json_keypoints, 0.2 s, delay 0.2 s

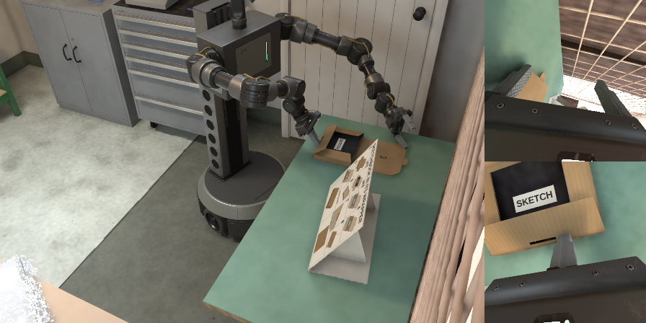R 531 -35 798, 48 18 -86, 35 -94 0, 0. L 813 213 830, 88 -44 -20, 17 -11 98, 110. Base. Camera 1519 -1311 2062, -58 50 -65, 69 72 -6
{"right": {"points": [473.6, -56.8, 900.8, 527.8, -25.6, 797.8, 534.7, -44.3, 797.8]}, "left": {"points": [707.5, 264.9, 854.4, 823.9, 205.6, 893.9, 801.6, 219.4, 766.7]}, "base": [0.0, 0.0, 0.000]}

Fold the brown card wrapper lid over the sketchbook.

{"right": {"points": [476.2, -56.7, 893.6, 528.9, -25.8, 789.8, 536.0, -44.6, 789.7]}, "left": {"points": [705.8, 261.1, 874.7, 822.0, 201.1, 913.5, 798.2, 213.1, 786.5]}, "base": [-0.1, 0.0, 0.000]}
